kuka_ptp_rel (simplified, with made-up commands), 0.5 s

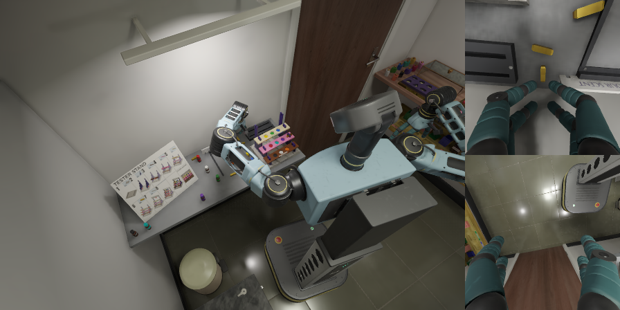R joints 108 134 -83 139 -83 112 97, 193 -452 215, 0 0 -100, 2 100 0, 112, tips 19 -66 131, 19 66 131, -19 66 131, -19 -66 131. L joints 94 29 -116 67 -90 60 146, 630 217 58, 25 7 -97, -26 97 0, 16, tips 18 17 131, 19 -16 131, -19 -16 131, -19 16 131. Torso joints 662. Base. Camera -241 421 1061, 58 -11 -81, -29 -95 -8

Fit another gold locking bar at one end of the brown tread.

R: PTP_REL {A1 -0.01, A2 -0.06, A3 -0.02, A4 -0.02, A5 -0.01, A6 -0.01, A7 0.04}
L: PTP_REL {A1 -2.38, A2 -1.08, A3 -0.36, A4 -2.01, A5 -0.62, A6 -1.92, A7 -0.13}
L: GRIP(16.1)
